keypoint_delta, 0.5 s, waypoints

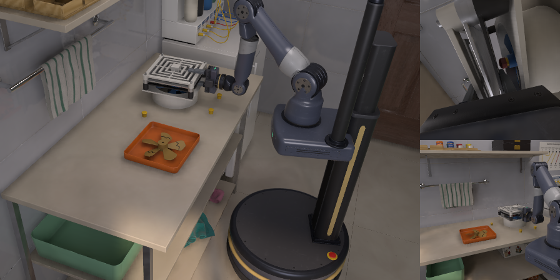R -17 961 1814, -96 0 27, 0 100 0, 42. Base. Camera 1087, 4 58 81, 100 -7 0

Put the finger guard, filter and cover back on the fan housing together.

R500502499500486500500514501 B500500500
